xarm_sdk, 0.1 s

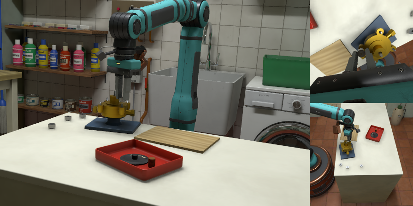R 548 38 119, 0 0 -100, -14 -99 0, 23. Camera 1495 763 351, -83 -52 -21, -54 84 6
arm.set_servo_cartesian([547.9, 38.1, 119.4, -179.9, 0.3, -8.3])
arm.set_gripper_position(175)

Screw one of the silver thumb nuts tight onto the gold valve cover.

arm.set_servo_cartesian([547.8, 38.3, 107.3, -179.9, 0.3, -8.3])
arm.set_gripper_position(0)
